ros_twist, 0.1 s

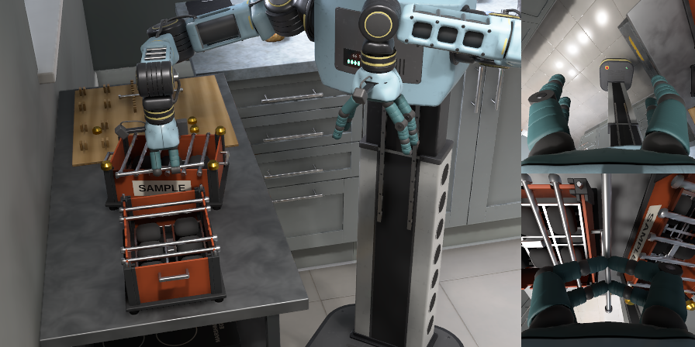R 456 -327 135, -4 -3 -100, -77 -63 5, 0, tips 19 -7 107, 19 7 107, -19 7 107, -19 -7 107. L 397 108 296, 0 0 -100, 0 -100 0, 112, tips 19 66 131, 19 -66 131, -19 -66 131, -19 66 131. Base. Camera 1554 549 960, -74 -44 -51, -49 87 -4

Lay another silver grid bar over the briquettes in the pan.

right_twist: {linear: {x: 0.186, y: 0.150, z: -0.024}, angular: {x: 0.05, y: -0.04, z: 0.00}}
right_gripper: {position: 0.000}
right_thumb: {thumb_x: 0.000, thumb_y: 0.000, thumb_z: 0.000}
right_index: {index_x: 0.000, index_y: 0.000, index_z: 0.000}
right_middle: {middle_x: 0.000, middle_y: 0.000, middle_z: 0.000}
right_ring: {ring_x: 0.000, ring_y: 0.000, ring_z: 0.000}
left_twist: {linear: {x: 0.000, y: 0.000, z: 0.000}, angular: {x: 0.00, y: 0.00, z: 0.00}}
left_gripper: {position: 0.112}
left_thumb: {thumb_x: 0.000, thumb_y: 0.000, thumb_z: 0.000}
left_index: {index_x: 0.000, index_y: 0.000, index_z: 0.000}
left_middle: {middle_x: 0.000, middle_y: 0.000, middle_z: 0.000}
left_ring: {ring_x: 0.000, ring_y: 0.000, ring_z: 0.000}
cmd_vel: {linear: {x: 0.000, y: 0.000}, angular: {z: 0.00}}
